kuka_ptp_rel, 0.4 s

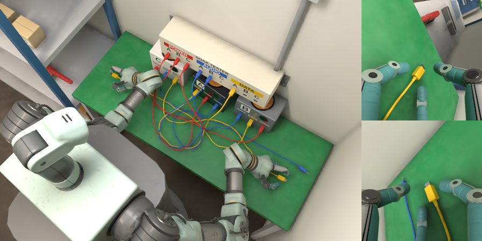R joints 24 26 -48 77 15 -107 -42, 520 -387 31, 39 -72 -58, -27 51 -82, 50, tips 0 -30 147, 35 20 147, -26 15 146. L joints 19 -4 6 70 -23 -113 -49, 438 406 44, -13 81 -57, -9 57 82, 45, tips 0 30 146, 26 -15 146, -26 -15 146. Torso joints 486. Base. Camera 60 -323 1372, 27 26 -93, 63 -77 -3

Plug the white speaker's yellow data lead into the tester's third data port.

R: PTP_REL {A1 -3.37, A2 0.03, A3 2.26, A4 6.45, A5 0.55, A6 -5.59, A7 0.91}
R: GRIP(44.7)
R: SET_index({index_x -7.4, index_y -4.8, index_z 0.0})
L: GRIP(44.4)
